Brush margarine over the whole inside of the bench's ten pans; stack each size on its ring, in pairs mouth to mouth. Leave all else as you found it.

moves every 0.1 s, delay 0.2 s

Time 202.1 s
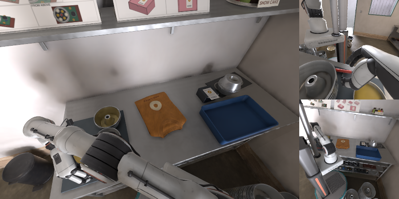C550 R427669288548587508524496403058t522524676i534603678m509604678r486557594l470555585e475585273 E526550

R487490555502526510500
R498490559501527508500t500501500
R506489558499528506500
R512488558498528504500
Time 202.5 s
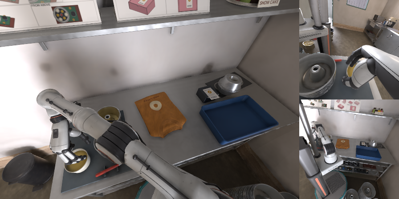C550 R416664306534594496487500401053t521529676i534603678m509604678r486557594l470555585e479592286 E526550

R517489558498527504500
R522492558498527503500
R526496559497526503500
R525502552498522502500
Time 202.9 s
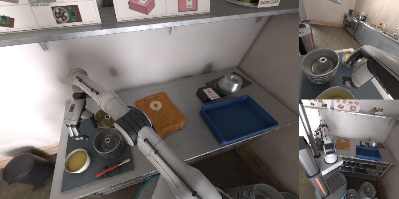C550 R419660330523595481449495414053t521529676i534603678m509604678r486557594l470555585e490593300 E526550

R523505543499518501500
R517505531499512501500
R514504522500508501500
R507502511501504500500
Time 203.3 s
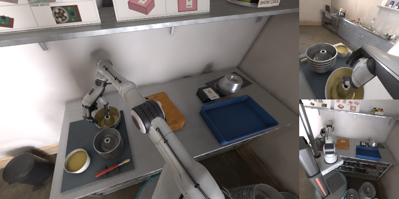C550 R427659349514595471426491434053t521529676i534603678m509604678r486557594l470555585e501595310 E526550

R503500502501502500500
hold
hold
hold
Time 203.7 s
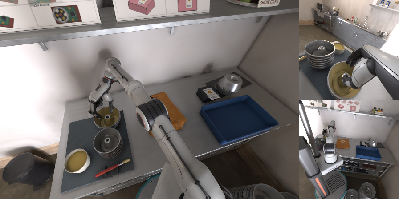C550 R432661357510594469419489442053t521529676i534603678m509604678r486557594l470555585e504597312 E526550

hold
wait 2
R501499497
hold
hold
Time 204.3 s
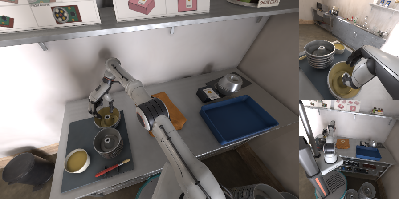C550 R432661357510595469419490443053t521529676i534603678m509604678r486557594l470555585e504597312 E526550

hold
R501507501
R501516503
R501521503
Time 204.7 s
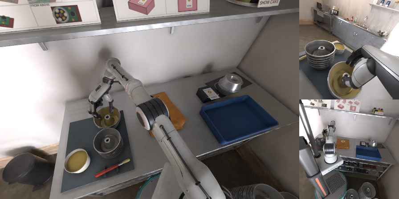C550 R432661357510595469419490443053t521529676i534603678m509604678r486557594l470555585e504596312 E526550

R501521502
R501520501
R501518500
R501516499
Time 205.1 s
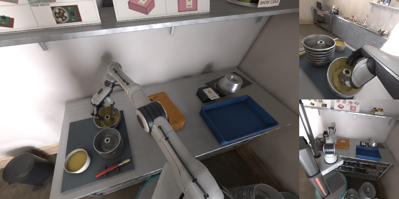C550 R432670359510595469419489443053t521529676i534603678m509604678r486557594l470555585e504603314 E526550

R501514498
R501508498
hold
hold
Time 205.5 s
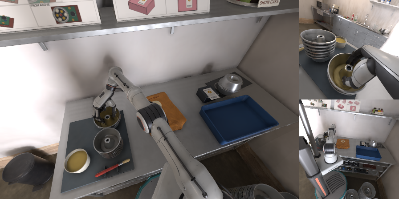C550 R432678359510594469419490443053t521529676i534603678m509604678r486557594l470555585e503607314 E526550

hold
Rt500502500i500498500m500497500
Rt500504500i500496500m500495500
Rt500504500m500495500
Rt500504500i500496500m500495500
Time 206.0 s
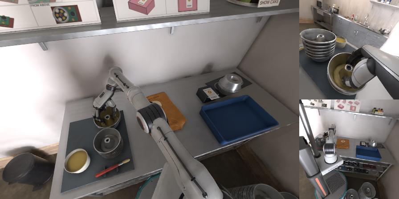C550 R432678359510595469419490443051t521530676i534602678m509602678r486557594l470555585e503607314 E526550

Rt500504500i500496500m500495500
Rt500504500i500496500m500495500
Rt500499500i500496500m500501500
Rt500505499i499499500m500497499l500500499
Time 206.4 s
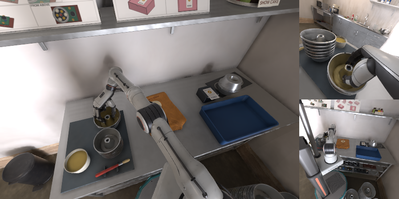C550 R432677359510595469419490443041t522535677i534597678m509597678r486557594l470555585e503607314 E526550

Rt501517496i499494498m500491497r500500496l500501497
Rt502527493i498489497m499486495l501500496
Rr500500496l501501496
Rt501519495i499492498m500489496r500500496l501501496
R501497498i499492498r500500496
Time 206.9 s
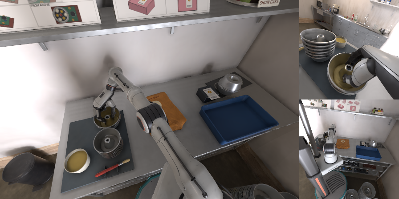C550 R432677359510595469419490443037t522537676i534595677m509596678r486557591l470556582e503607314 E526550

R501486498r500501496l500501497
R501472499r500501496l500501497
R502464500t500521494i499491497m499487495r500501496l500501497
R505462502499502500500t500520495i499492498m499488496r499501496l500501497
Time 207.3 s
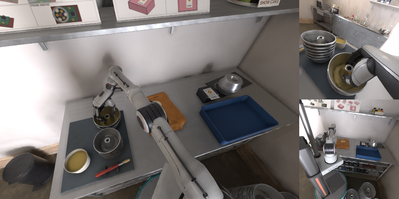C550 R432674359510595469419490443036t522538676i534594677m509596678r486558585l470557577e503606314 E526550

R513466511498507501500t501523494i498491498m499486495r499501497l500501497
R523474521498513502500t501526493i498490498m500485495r499502498
R536483530498519503500t501527492i498489497m500484494r500502498
R545491536499523504500
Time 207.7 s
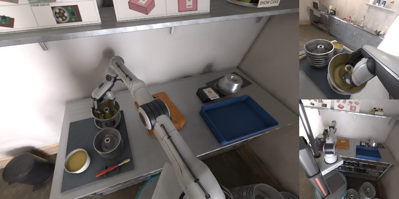C550 R435659363506594468415488449035t522538676i534593677m508596678r486559581l469559573e506600315 E526550

R553496539500525504500r500502499
R559497538500527504500
R563499535501528505500
R564500532503528506500
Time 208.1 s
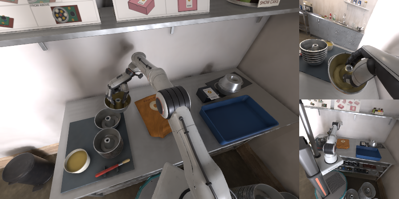C550 R454656378490593466403482481035t522539676i534593677m508596678r486561580l469559573e521584315 E526550

R564501530504528506500
R564501528504528506500
R563501527504529506500
R561500526504530507500
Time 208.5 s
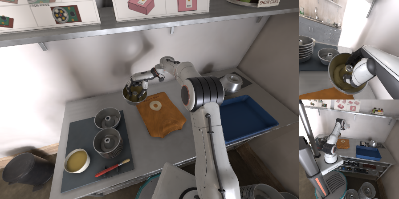C550 R480656393468592477406473521035t522539676i534593677m508596678r486561580l469559573e540569311 E526550

R559499526504529506500
R558499527503529505500
R559498528503530505500
R560499528503530504500
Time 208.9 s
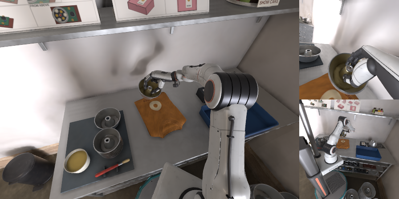C550 R505656406453588499428461557035t522539676i534593677m508596678r486561580l469559573e553560305 E526550

R562500527502530502500
R562500526501529500500
R562500524500529499500
R564500524498530499500
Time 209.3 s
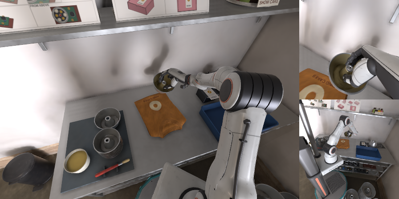C550 R531656420452585523462456581035t522539676i534593677m508596678r486561580l469559573e561556300 E526550

R564501521497530498500
R564500520496529496500
R565498519495529495500
R565494518494528495500
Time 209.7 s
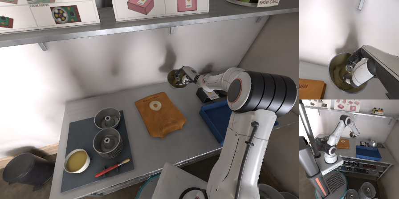C550 R555656430464586537495459591035t522539676i534593677m508596678r486561580l469559573e564554297 E526550

R564491516494527495500
R564487516495526495500
R565484515495526496500
R566482514495525497500
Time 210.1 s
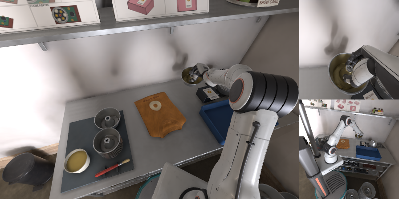C550 R585656437484590540531467589035t522539676i534593677m508596678r486561580l469559573e565555297 E526550

R568478513496524498500
R569477511497523499500
R568479507498522501500
R569482504498522502500
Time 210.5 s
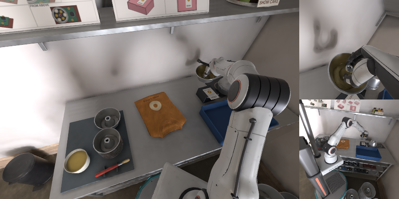C550 R617649443501594535564473572035t522539676i534593677m508596678r486561580l469559573e569560301 E526550

R568485499499521503500
R567487494500520505500t500526492
R561490490501517506500
R553493488502514507500
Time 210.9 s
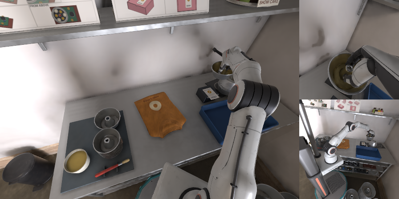C550 R647642443505595530584480549035t522539676i534593677m508596678r486561580l469559573e577571308 E526550

R541495488502511506500
R528497490502508505500
R515497494
R505498497
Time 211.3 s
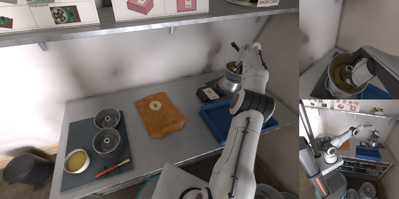C550 R667640438500595532594489532034t521539676i534593677m508596678r486561580l469559573e587585311 E526550

R500498499500501499500
hold
hold
R499499498
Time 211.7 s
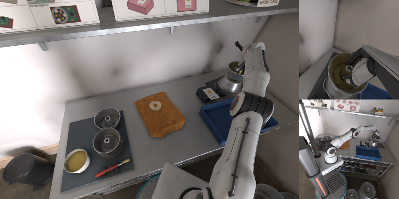C550 R670640437500595532595490529034t521539676i534593677m508596678r486561580l469559573e589589312 E526550

hold
hold
hold
hold
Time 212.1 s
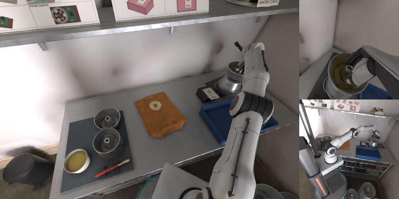C550 R670640437500595532595490529034t521539676i534593677m508596678r486561580l469559573e589588312 E526550

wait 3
R498506499499500502500
R498514500498500503500
R499516500498500503500
R500511499
R499506498
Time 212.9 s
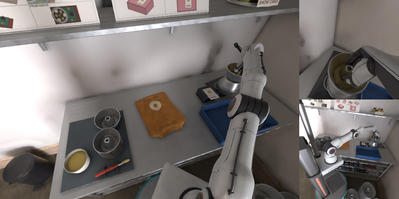C550 R669644438498595530595493529034t521539676i534593677m508596678r486561580l469559573e590593313 E526550

R499505498
R499505498
hold
hold
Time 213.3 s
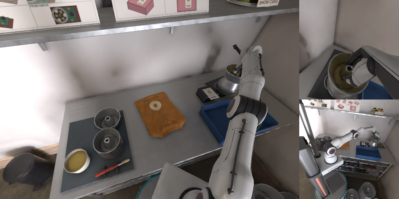C550 R669646438497595530595493529034t521539676i534593677m508596678r486561580l469559573e590595314 E526550

R499505498t501520494i499492498m500487495
Rt500507499i500497500m500495499
Rt500499500i500501500m500501500
Rt500499500i500501500m500501500
Rt500499500i499502500m500502500
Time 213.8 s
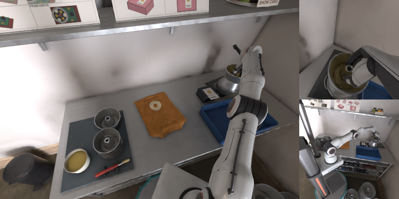C550 R669646438497595530595493529035t521538676i534593677m508596678r486561580l469559573e590595314 E526550

Rt500499500i500502500m500502500
Rt500495500i500506500m500505500r500499502l500499502
Rt500492500i500510500m500507499r500500505l500498505
Rr500497508
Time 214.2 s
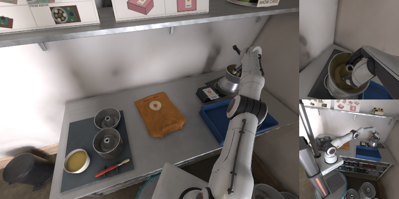C550 R669648438497595530595494529041t521535676i534595677m508600678r486561580l469559573e590595314 E526550

Rm501502500r500499504l501498507
R500497498t500499500r500496506l501499506
R500488498502500501500r500497505l501499506
R499478498505499502500l501500503
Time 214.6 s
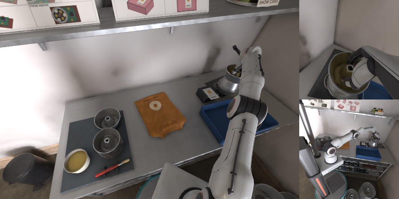C550 R669648438497595530595494529057t521528676i534605677m509606677r486559587l469557579e590595314 E526550

R497472498508498502500r500500503
R492473498509497501500r500501502
R476478502508494499500
R459482505506491496500
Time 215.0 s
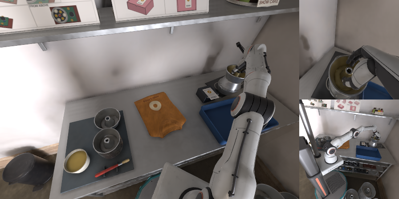C550 R669642438495594535595494530057t521527676i534605677m509606678r486556592l470556584e590587310 E526550

R446486505505488494500
R440488501504486493500
R437493495504485494500
R435497491504484494500
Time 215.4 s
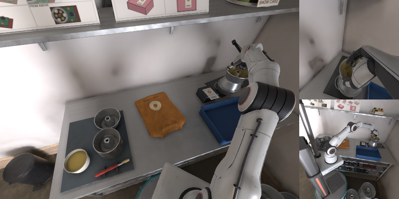C550 R656633440494590544591487539057t521528676i534605677m509606678r486557593l470556584e581568303 E526550

R433501485505482494500
R433504481505481494500
R436508477505482495500
R436513476505481495500
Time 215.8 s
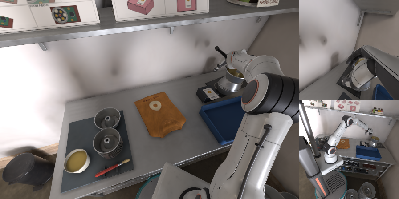C550 R629630439493587548577474558057t521528676i534605677m509606678r486557593l470556584e571552293 E526550

R431518474505479495500
R432519473504478496500
R436518472505477497500
R439517473505477497500
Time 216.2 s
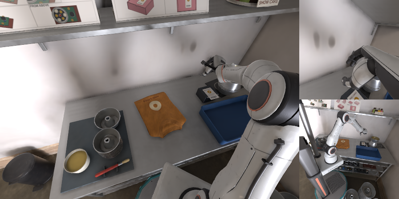C550 R602633430488584553555462574057t521528676i534605677m509606678r486557593l470556584e564544283 E526550

R440518473504476497500
R439517474504474498500
R440515473504473499500
R441514473504473499500
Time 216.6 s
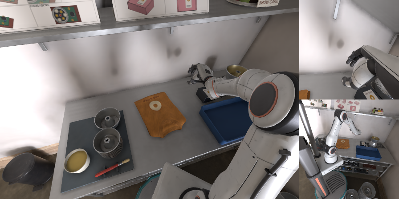C550 R574640419477581554526452584057t521528676i534605677m509606678r486557593l470556584e560541279 E526550

R442513474504473500500
R441512474504472500500
R442512473504471500500
R443510473503471500500
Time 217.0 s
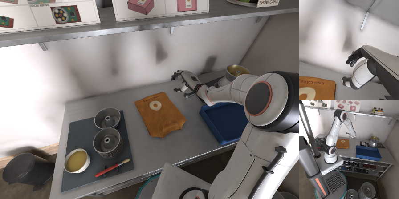C550 R543647406459579546487445583057t521528676i534605677m509606678r486557593l470556584e560542281 E526550

R442510473503470499500
R443509473503470499500
R444509473503469498500
R447509474502470498500
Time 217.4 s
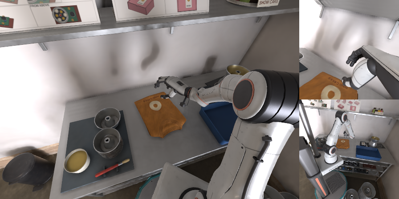C550 R519651395446578532458442569057t521528676i534605677m509606678r486557593l470556584e558546288 E526550

R465506483501480499500
R488502494501492500500
hold
hold
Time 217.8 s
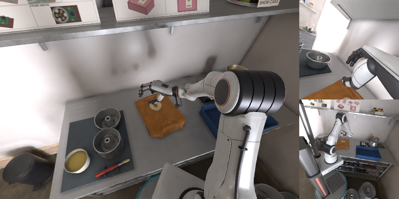C550 R494655382440580508429443541057t521528676i534605677m509606678r486557593l470556584e553551295 E526550

hold
R500500500
hold
R501500501
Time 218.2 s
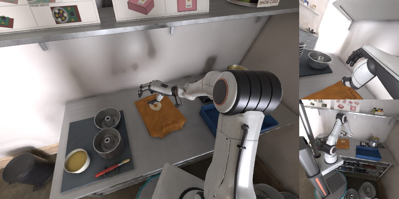C550 R494655382439579508429442540057t521528676i534605677m509606678r486557593l470556584e553551296 E526550

hold
hold
hold
R476501488501488498500t500504500i500497500m500496500
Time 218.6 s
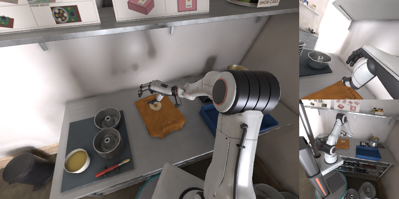C550 R494656382439579508429442540057t521528676i534605677m509606678r486557593l470556584e553552297 E526550

R452504477503476495500t500509500i500492500m500490500
R441506472504471493500t500511500i500490500m500488500
R441504471504471493500t500510500i500490500m500494500
R440503469505471493500t500502501i500497501m500495500
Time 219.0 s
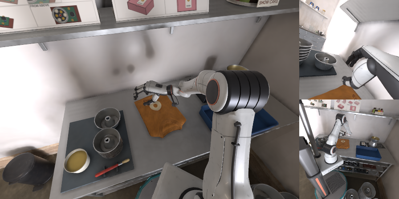C550 R484657378442581499421444526049t521532676i534602677m509601678r486557593l470556584e549554299 E526550

R438501467505472493500t500502500i500497500
R437500464506473492500t500499500i500501500m500499500
R439499462507474493500t501506498i500496499m499497499r500500499l500500499
R442497459506476494500t500501500i500499500m500499500r500500501l500500501
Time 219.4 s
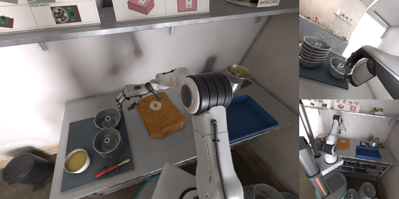C550 R459659365456588482413454486033t521539677i534594678m509592678r486557593l470556584e534560303 E526550

R445497455506477494500t500503500m500498500r499500500l500499500
R447497451506478494500t501508498i499497499m500496498r500501497l500500497
R451498447506478494500t500500501i500499500m500501500r500501500l501500500
R458499443506478494500t500501500m500499500l501500500
